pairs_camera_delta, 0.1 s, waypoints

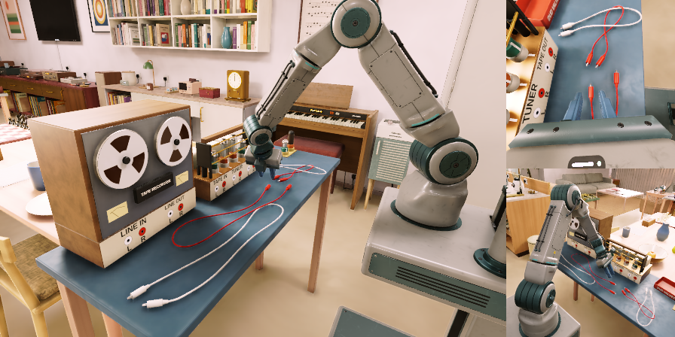R 48 18 996, 16 57 81, 94 16 -30, 30. Base. Camera 1264, 3 -92 -38

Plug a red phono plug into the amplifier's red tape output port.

position x=-1 y=+27 z=+20 rotation rx=+0.0 ry=-0.2 rz=-0.1 | base forward=+0 left=+0 turn_left=+0.1
